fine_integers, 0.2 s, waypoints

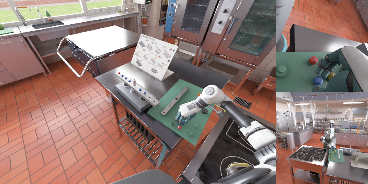R 340 -393 34, 0 0 -100, 12 99 0, 21, tips 15 29 125, 24 64 126, 7 65 125, -10 40 66, -21 39 59. Base. Head -17 44. Camera 70 -31 622, 69 -21 -69, -29 -96 0
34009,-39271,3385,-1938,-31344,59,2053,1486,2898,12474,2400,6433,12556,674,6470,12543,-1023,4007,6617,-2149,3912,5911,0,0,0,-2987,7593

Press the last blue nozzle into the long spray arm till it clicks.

34030,-39291,3258,-2069,-31371,-40,1174,1486,3489,12472,2398,5893,12552,673,5981,12540,-1028,3998,6619,-2132,3880,5833,-75,-49,-5,-2862,7499
